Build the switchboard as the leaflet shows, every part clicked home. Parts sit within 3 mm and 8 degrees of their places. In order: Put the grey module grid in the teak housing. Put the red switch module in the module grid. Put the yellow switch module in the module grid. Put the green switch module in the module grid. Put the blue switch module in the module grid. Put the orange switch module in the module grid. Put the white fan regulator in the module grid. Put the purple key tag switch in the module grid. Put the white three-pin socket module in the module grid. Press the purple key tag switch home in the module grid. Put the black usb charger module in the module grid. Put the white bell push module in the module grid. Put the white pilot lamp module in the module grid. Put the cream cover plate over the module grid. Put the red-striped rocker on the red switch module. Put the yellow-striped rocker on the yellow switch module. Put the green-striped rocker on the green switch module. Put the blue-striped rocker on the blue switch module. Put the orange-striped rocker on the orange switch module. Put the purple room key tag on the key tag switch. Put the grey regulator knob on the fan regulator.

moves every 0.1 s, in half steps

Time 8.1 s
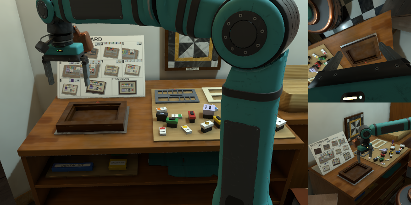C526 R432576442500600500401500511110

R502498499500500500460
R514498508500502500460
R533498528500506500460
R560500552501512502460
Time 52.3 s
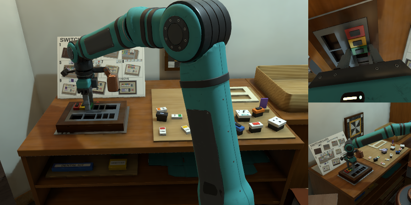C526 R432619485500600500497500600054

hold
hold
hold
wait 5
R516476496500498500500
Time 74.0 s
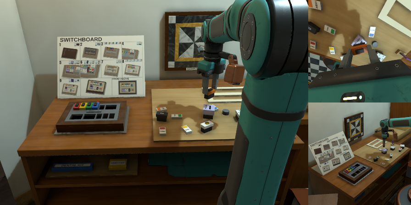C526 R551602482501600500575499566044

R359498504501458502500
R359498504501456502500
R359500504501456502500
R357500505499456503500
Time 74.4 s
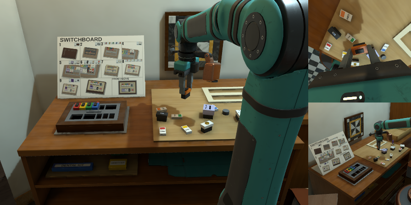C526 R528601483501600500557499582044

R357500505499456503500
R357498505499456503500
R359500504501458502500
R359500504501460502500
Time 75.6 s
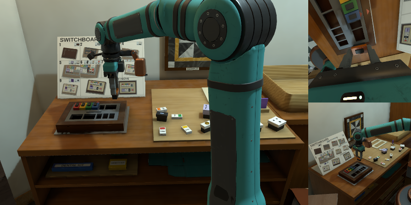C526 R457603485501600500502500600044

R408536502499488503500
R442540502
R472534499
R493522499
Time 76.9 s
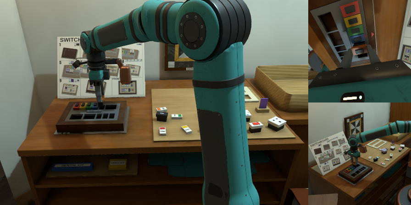C526 R445611485500600500497500600044

R501502497
R501508497
R501512497
R502514499
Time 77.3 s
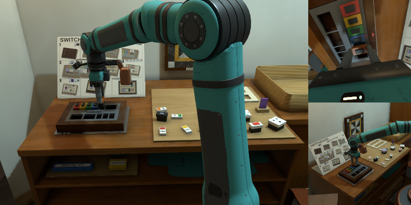C526 R444612485500600500497500600044

R502514499
R502516499
R501518497
R503522496
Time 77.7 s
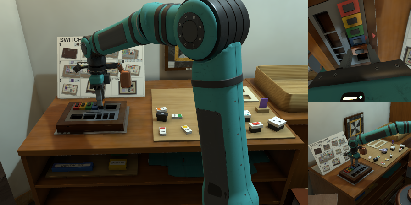C526 R445615485500600500497500600044

R503524496
R502526499
R502528499
R502528499
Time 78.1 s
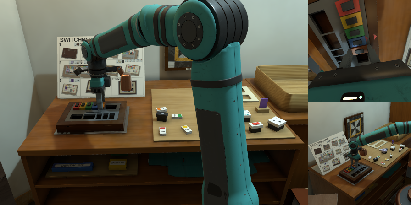C526 R445619485499600500497500600044

R502526499
hold
R502510499
R502502499
hold
R502500499
hold
hold
R502496499
R502492499
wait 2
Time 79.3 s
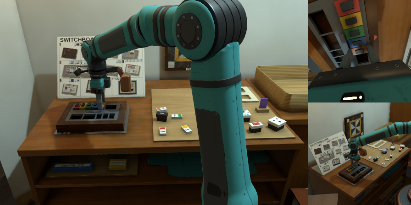C526 R444619485500600500497500600044

R504492498502500499510
hold
hold
R501496497
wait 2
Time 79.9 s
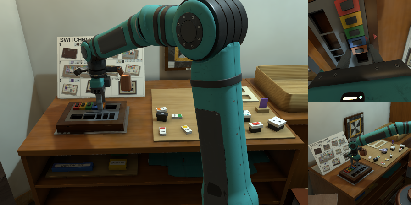C526 R445618485500600500497500600054

R512476498
R529456495
R567450493
R602462488500500500503
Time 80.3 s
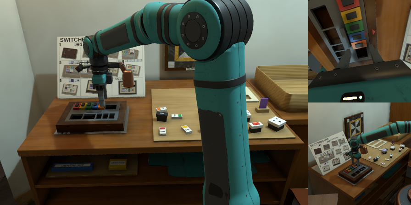C526 R449614485500600500497500600054

R629478487
R639488484
R640494485500500500500
R640496485
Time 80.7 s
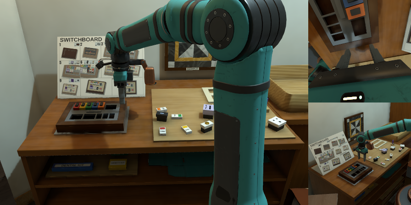C526 R471611483500600500497500600057

R640498485
R642498484
R642498484
R642498484
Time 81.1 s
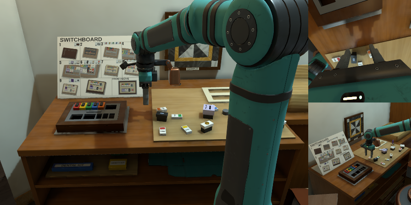C526 R494611481499600500497500600057

R642498484
R642498484
R642498484
R642498484
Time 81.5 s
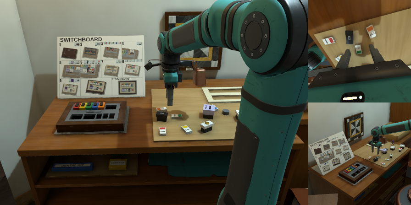C526 R517611479499600500497500600057

R642498484
R640498485
R641498487
R640498485
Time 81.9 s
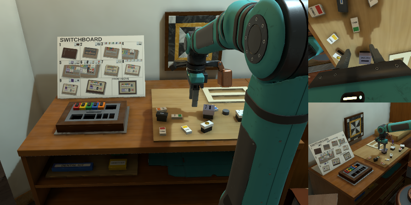C526 R541611477499600500497500600057

R642498484
R642498484
R643498486
R641500487
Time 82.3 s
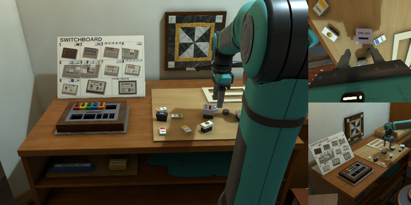C526 R564611475499600500497500600057

R630504488
R614510488
R587518492
R560522493
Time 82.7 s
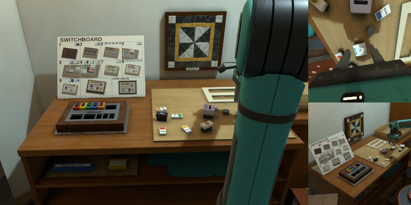C526 R584613473499600500497500600057

R532518496
hold
hold
hold
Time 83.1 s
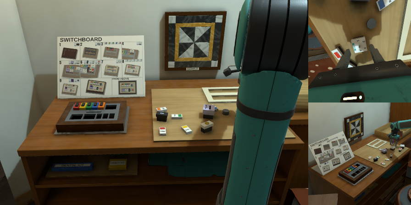C526 R588615473500600500497500600057

hold
hold
hold
R497498499
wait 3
R497514499
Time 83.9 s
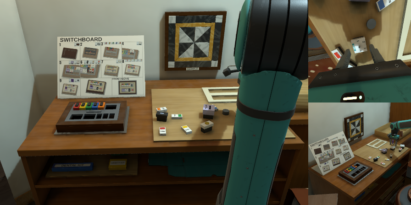C526 R588615473500600500497500600057

R497528499
R497538499
R499534498
R499522498
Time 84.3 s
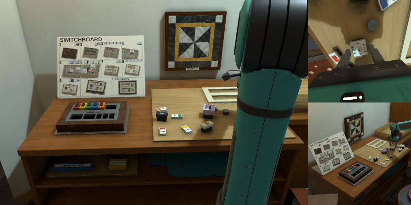C526 R588620473500600500497500600057

hold
R499500498
R499498498500500500460
R499498498500500500460
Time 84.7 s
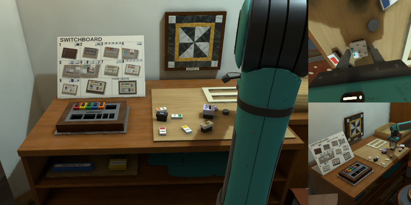C526 R588622473500600500497500600051

R499498498500500500460
R499498498500500500490
R499498498500500500490
R499498498500500500490
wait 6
R495472498
R484446500
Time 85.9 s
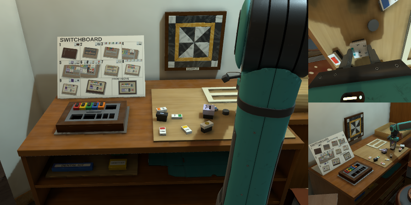C526 R587620473500600500497500600044

R454424502
R421424506
R389438510
R374452511
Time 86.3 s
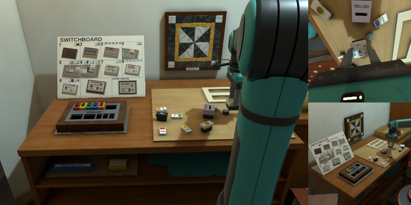C526 R574608474501600500497500600044

R365470512
R364478513
R361484512
R361488512
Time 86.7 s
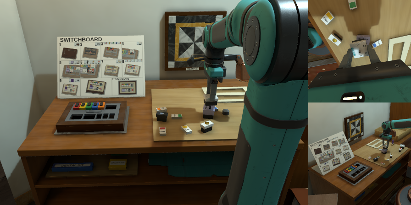C526 R552605476501600500497500600044

R361494512
R361496512
R361498512
R361498512
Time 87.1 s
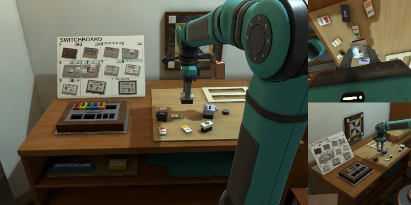C526 R528604478501600500497500600044

R361500512
R361500512
R360500515
R360498515
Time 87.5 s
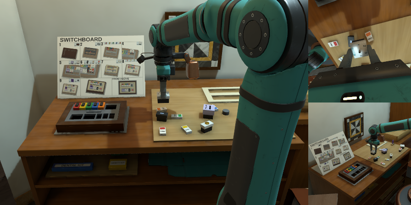C526 R505604481501600500497500600044

R361498512
R361498512
R361500512
R362500514
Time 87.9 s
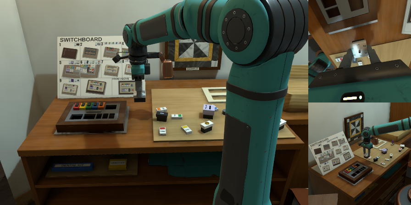C526 R482604483501600500497500600044

R362502514
R365504512
R380512510
R402520508
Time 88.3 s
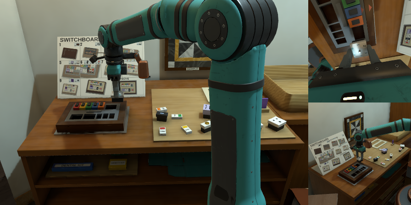C526 R460606485501600500497500600044

R437526505
R467528502
hold
R499508498
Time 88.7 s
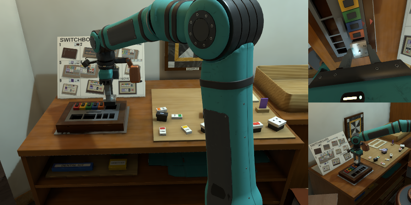C526 R454610486500600500497500600044

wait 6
R504496498
hold
hold
R502502499
R502508499
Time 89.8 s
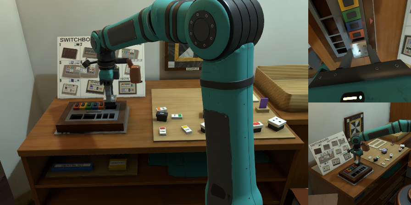C526 R454610486500600500497500600044

R502514499
R501514497
R501514497
R501516497
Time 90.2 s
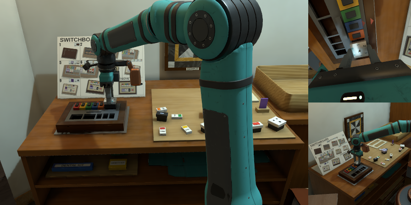C526 R454613486500600500497500600044

R502518499
R502520499
R502522499
R501522497
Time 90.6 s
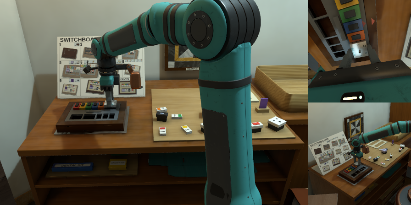C526 R454617486500600500497500600044

R503516496
hold
hold
R502510499
R502516499
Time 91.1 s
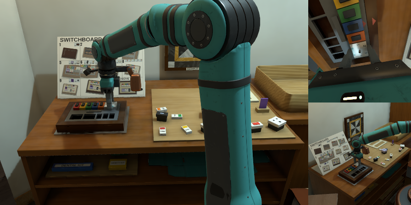C526 R454619486500600500497500600044

hold
hold
R504508498
R504502498
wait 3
R504496498
R504492498
hold
hold
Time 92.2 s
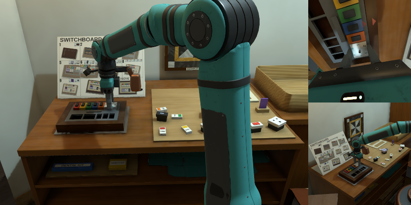C526 R454619486500600500497500600044

R504492498500500500510
hold
R501494497
hold
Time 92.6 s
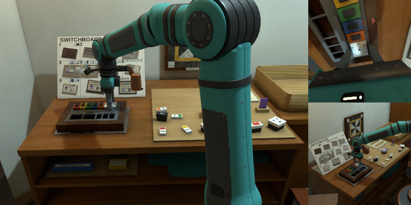C526 R454618486500600500497500600054

hold
hold
hold
R511472499500498500500
R526450497500494500500
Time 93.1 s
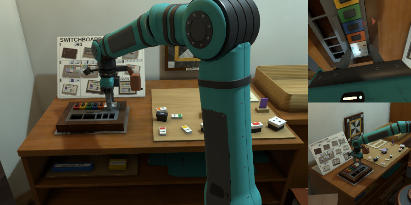C526 R454618486500600500497500600054

R565442494500486500500
R603456489500478500503
R633474489500468500500
R644486488500458500500
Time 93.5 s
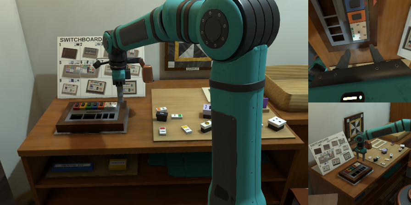C526 R468610485500600500486500599057

R646492489502448499500
R648496488502440499500
R648498488502432499500
R648498488502426499500
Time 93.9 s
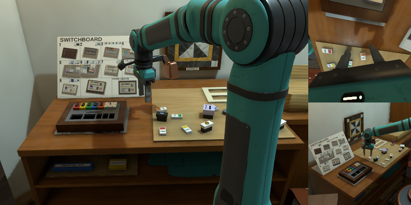C526 R492609483499600500454500589057

R648498488502422499500
R648498488501422497500
R648498488501426497500
R649498490501432497500
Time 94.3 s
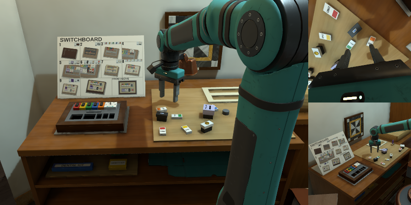C526 R517609482499600500420500561057

R649498490501440497500
R646500489501448497500
R638502491502460499500
R627508490502468499500
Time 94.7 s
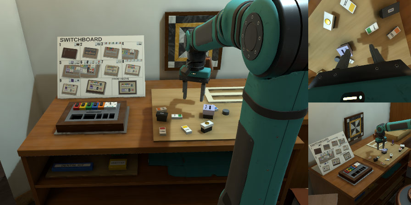C526 R541609480499600500405499532057

R598514492501478497500
R568518495501486497500
R537516496
hold
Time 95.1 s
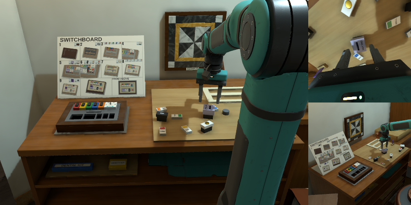C526 R555612479499600500403499523057

hold
hold
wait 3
R499498498
R497498499
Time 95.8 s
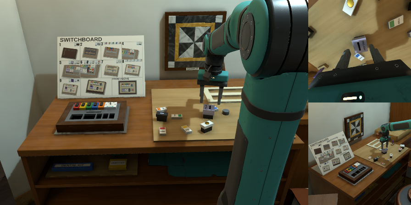C526 R555613479500600500403500523057

hold
hold
hold
R499516498
R499534498
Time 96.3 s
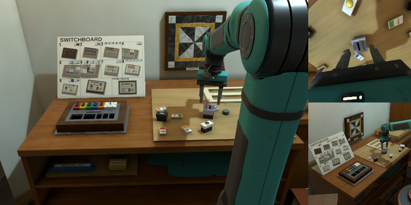C526 R555613479500600500403500523057

R499546498
R499540498
R499524498
hold
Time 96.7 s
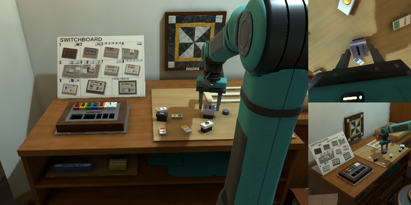C526 R555620479500600500403500523057

hold
R501498497500500500460
R501498497500500500460
R501498497500500500460
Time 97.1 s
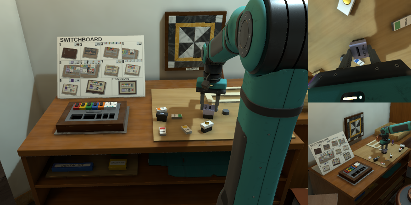C526 R555621479500600500403500523044

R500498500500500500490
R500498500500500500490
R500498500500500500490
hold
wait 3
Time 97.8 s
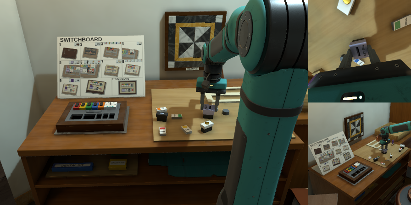C526 R555621479500600500403500523044

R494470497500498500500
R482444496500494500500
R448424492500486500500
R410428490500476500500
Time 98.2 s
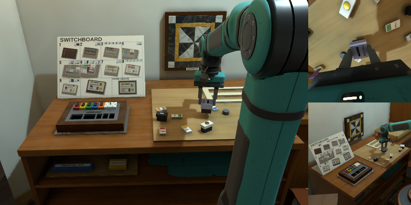C526 R550612479500600500402500518045

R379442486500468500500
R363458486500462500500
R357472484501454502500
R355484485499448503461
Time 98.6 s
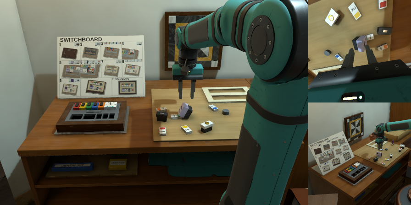C526 R528606477501600501400501495034

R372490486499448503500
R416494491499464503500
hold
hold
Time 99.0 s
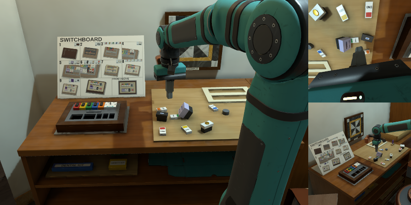C526 R514605475501600500403501475000

R501500497
R502498499500498500540
R506498499500488496540
R512496500499474494540
